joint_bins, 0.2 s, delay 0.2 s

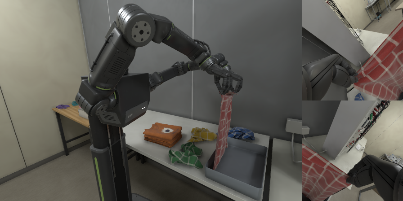R joints 142 0 -118 92 101 -64 96, 504 87 416, 8 6 -99, 99 -15 7, 0, tips 13 30 105, 18 42 105, 6 43 106, -11 38 102, -23 40 92. L joints 126 69 -113 103 89 -60 24, 552 325 368, 7 -1 -100, -98 20 -7, 0, tips 11 -32 104, 18 -40 105, 3 -41 107, -11 -38 102, -24 -40 92. Torso joints 742. Base. Camera 527 -567 547, -47 84 -25, 88 47 -6

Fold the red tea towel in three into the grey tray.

116 129 128 123 117 128 128 1 128 128 128 128 128 128 128 128 128 128 128 128 128 128 128 120 121 126 120 127 137 128 0 128 128 128 128 128 128 128 128 128 128 128 128 128 128 128 128 128 128 128
